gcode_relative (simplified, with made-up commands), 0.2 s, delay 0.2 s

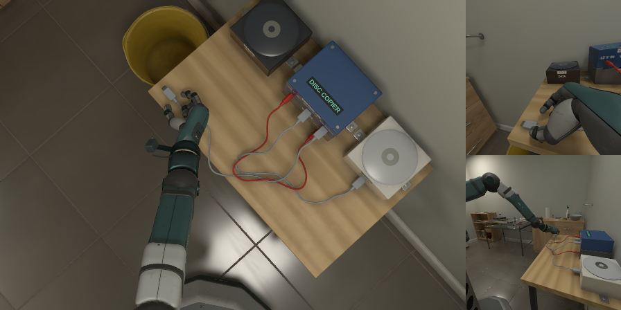R 185 -739 37, 60 -48 -65, -62 -78 0, 18, tips 15 23 124, 16 70 125, 7 43 74. Base. Camera 17 -516 1373, 1 -10 -100, -98 -20 1

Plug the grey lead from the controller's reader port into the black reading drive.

G91 G1 X2.6 Y-2.6 Z-8.5 A0.2 B0.0 C0.2 S18.6
